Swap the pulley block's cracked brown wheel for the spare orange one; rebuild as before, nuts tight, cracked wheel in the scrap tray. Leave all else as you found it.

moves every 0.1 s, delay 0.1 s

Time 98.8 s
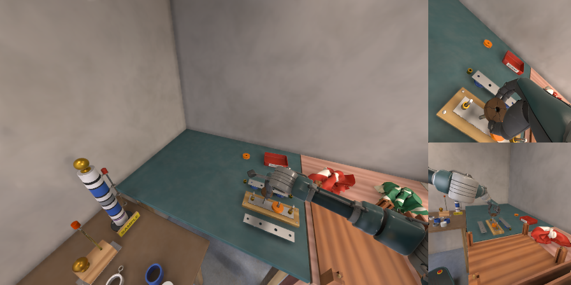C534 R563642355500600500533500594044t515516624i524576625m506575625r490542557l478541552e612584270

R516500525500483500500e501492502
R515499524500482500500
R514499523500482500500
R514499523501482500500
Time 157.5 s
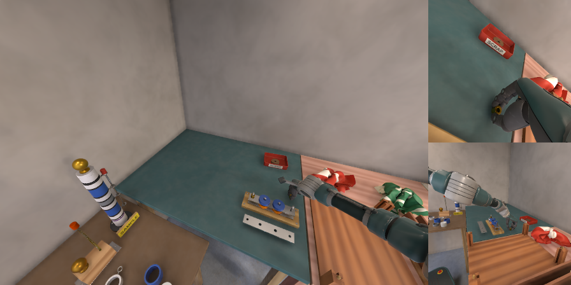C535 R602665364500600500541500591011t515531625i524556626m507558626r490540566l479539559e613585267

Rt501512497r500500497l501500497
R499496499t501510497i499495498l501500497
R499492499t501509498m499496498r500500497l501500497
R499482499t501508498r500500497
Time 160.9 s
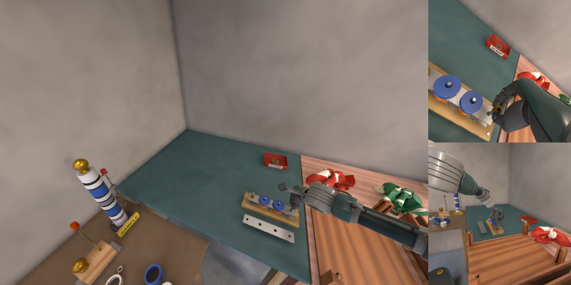C534 R588646340500600500541500591008t514534624i523556626m506558625r490543556l478542551e622573251

R499518499
R499515499
R499508499
hold
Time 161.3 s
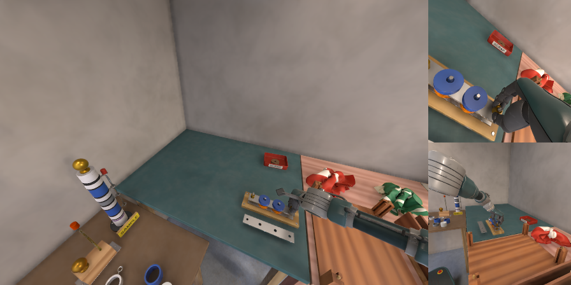C534 R588653340500600500541500591008t514533624i523556626m506558625r490543556l478542551e621576252

hold
R499499500t501509498i499495498m500497499
R499498500t500503499i500498499m500499499
Rt500499500i500501500m500501500
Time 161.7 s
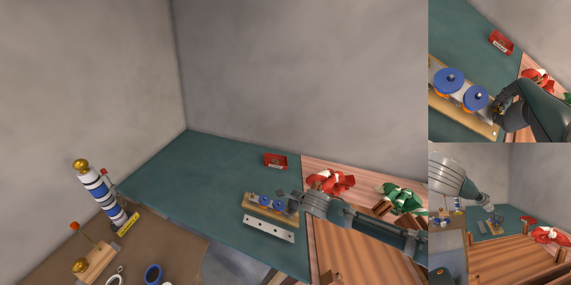C534 R588654340500600500541500591008t514533624i523556626m506558625r490543556l478542551e621576252

Ri500502500
Rt501499500i500503500m500502500
R499498499t501498500i500503500m500503500
R499493499t501495500i500507500m500507500r500499501l500499501
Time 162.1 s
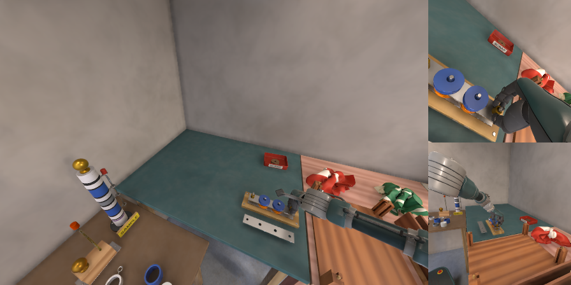C534 R588654340500600500541500591012t513531624i524558625m506560625r490543556l478542551e621576252

R499487499t501493500i500510500m500508500r500499502
R499482499t501495500r500499505l501498505
R497479498t500498500r500499504l501499504
R490479494r500499507l501498504
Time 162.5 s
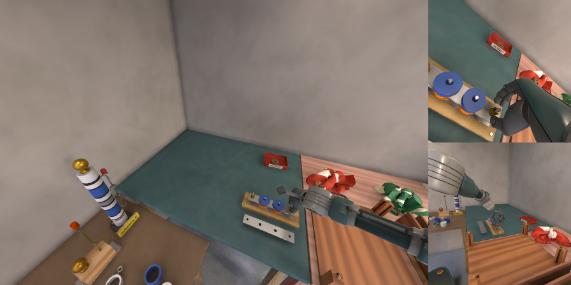C534 R588649340500600500541500591027t515525624i524567625m506568625r490542558l478541552e622574251

R479482489t500498500i500503500m500502500l500499505
R465489482t500493500i500508500m500508500r500499505
R454496476500501500500t500487500i500513500m500513500r500500502
R449499474i500511500r500500501
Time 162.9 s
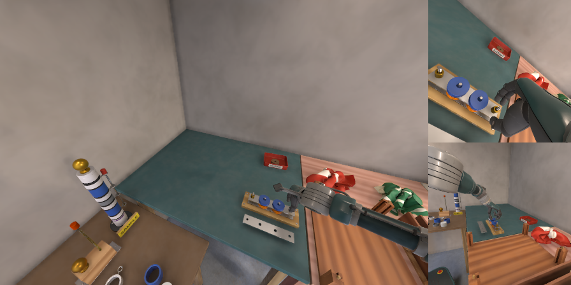C534 R580642336500600500541500591033t515523624i524571625m506571625r490541565l478539559e622573251

R451502475
R462515480
R475528487m500501500e491517514
R487532493500500500500e493513509
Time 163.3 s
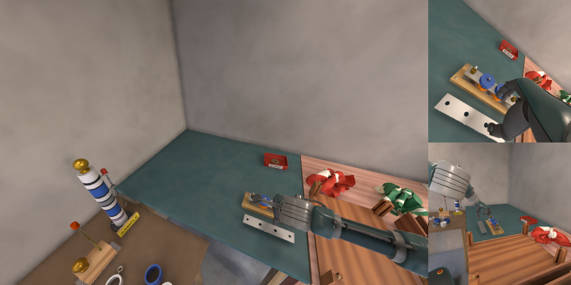C534 R561644326500600500542500591055t515512624i524582625m506582625r490541566l478539559e619580258

R495527497
R499516498
hold
hold
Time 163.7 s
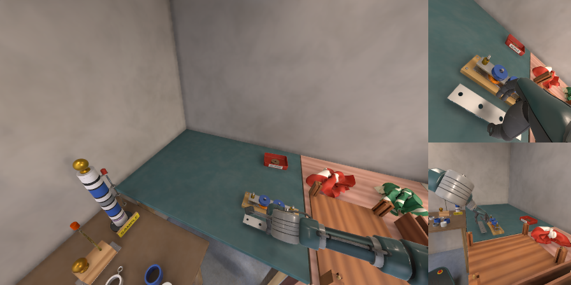C534 R558656324500600500542500591055t515511624i524582625m506582625r490541566l478539559e616585260

hold
R500507499
R500515499500499500500
R500518498
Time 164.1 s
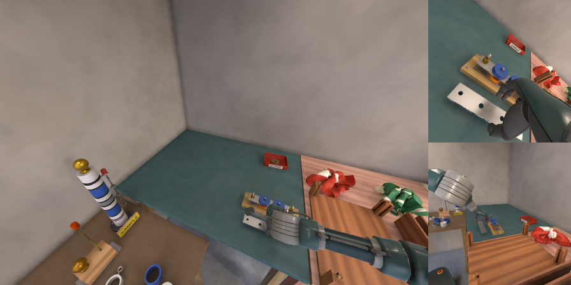C534 R558658324500600500541500591055t515511624i524582625m506582625r490541566l478539559e616586260

R499514499
R499508499
hold
hold
